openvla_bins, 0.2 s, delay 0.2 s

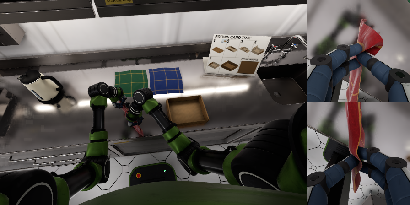R -101 120 826, 0 49 87, 74 -58 32, 0, tips 0 -8 144, 12 2 146, -12 2 145. L -209 13 885, 1 49 87, 75 -58 32, 0, tips 0 7 146, 12 -4 147, -12 -3 146. Base. Camera 928, 0 -48 -88

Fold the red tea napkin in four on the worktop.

128 129 128 128 125 123 1 128 128 128 128 128 128 128 128 128 125 130 127 130 126 124 1 128 128 128 128 128 128 128 128 128 128 128 128
